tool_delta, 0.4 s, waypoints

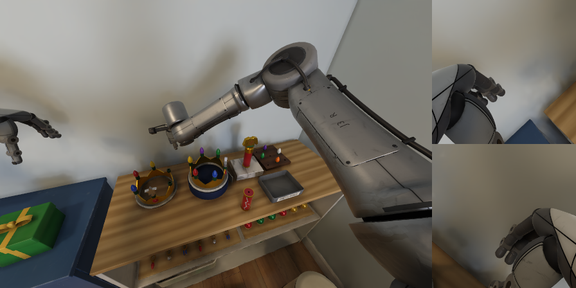R -197 414 542, -2 100 5, -42 -5 90, 31, tips 15 27 134, 25 74 136, 7 74 135, -11 43 71. L -537 271 344, 0 100 0, 12 0 -99, 104, tips 9 10 133, 25 -112 135, 6 -113 135, -11 -113 131. Base. Camera 612, 0 61 79, 100 0 0

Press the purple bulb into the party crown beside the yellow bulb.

R357484464503500504499t500499500i500500500m500499500r500500500 L500500500500500500500 B500500500
